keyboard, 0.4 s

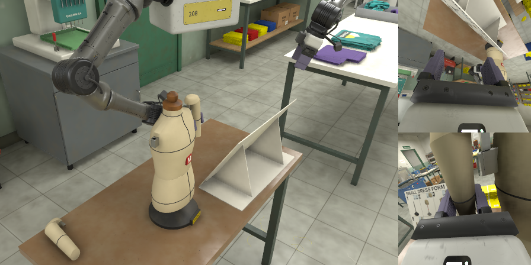R 8 588 1019, 86 -15 -48, -47 11 -88, 39. L 367 437 1202, -34 94 2, -12 -2 -99, 78. Base. Camera 877, 2 53 85, 100 -3 0

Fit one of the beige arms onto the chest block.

R> f4 x11
